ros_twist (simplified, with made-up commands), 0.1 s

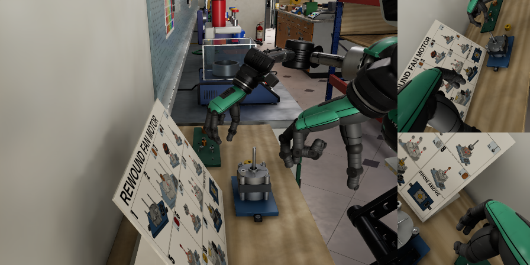R 535 -93 986, 2 1 -100, 94 34 2, 18, tips 14 30 125, 24 63 126, 6 64 125, -10 40 66, -21 39 60. L 401 283 1095, 1 -1 -100, -71 71 -1, 86, tips 15 4 124, 24 -97 125, 6 -97 125, -10 -40 66, -22 -39 59. Base. Camera 573 762 1363, 3 -92 -39, -100 -2 -3

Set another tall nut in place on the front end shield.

right_twist: {linear: {x: 0.068, y: -0.199, z: -0.096}, angular: {x: -0.05, y: 0.05, z: 0.64}}
right_gripper: {position: 0.018}
right_thumb: {thumb_x: 0.000, thumb_y: 0.000, thumb_z: 0.000}
right_index: {index_x: 0.000, index_y: 0.000, index_z: 0.000}
right_middle: {middle_x: 0.000, middle_y: 0.000, middle_z: 0.000}
right_ring: {ring_x: 0.000, ring_y: 0.000, ring_z: 0.000}
right_little: {little_x: 0.000, little_y: 0.000, little_z: 0.000}
left_twist: {linear: {x: 0.000, y: 0.000, z: 0.000}, angular: {x: 0.00, y: 0.00, z: 0.00}}
left_gripper: {position: 0.087}
left_thumb: {thumb_x: 0.000, thumb_y: 0.000, thumb_z: 0.000}
left_index: {index_x: 0.000, index_y: 0.000, index_z: 0.000}
left_middle: {middle_x: 0.000, middle_y: 0.000, middle_z: 0.000}
left_ring: {ring_x: 0.000, ring_y: 0.000, ring_z: 0.000}
left_little: {little_x: 0.000, little_y: 0.000, little_z: 0.000}
cmd_vel: {linear: {x: 0.000, y: 0.000}, angular: {z: 0.00}}
